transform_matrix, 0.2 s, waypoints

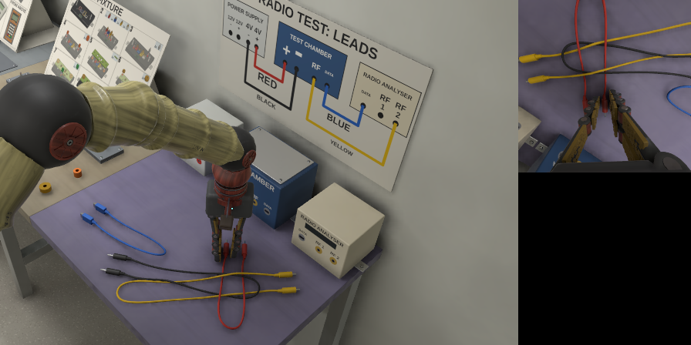R 641 60 20, 0 0 -100, -72 69 0, 20. Camera 100 -492 918, 56 50 -66, 72 -69 9
matrix: -0.693 -0.721 0.001 0.641 -0.721 0.693 0.001 0.060 -0.001 0.000 -1.000 0.020; gripper: 0.020

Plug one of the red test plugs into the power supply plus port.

matrix: -0.701 -0.713 0.007 0.640 -0.713 0.701 0.009 0.060 -0.011 0.002 -1.000 0.017; gripper: 0.010
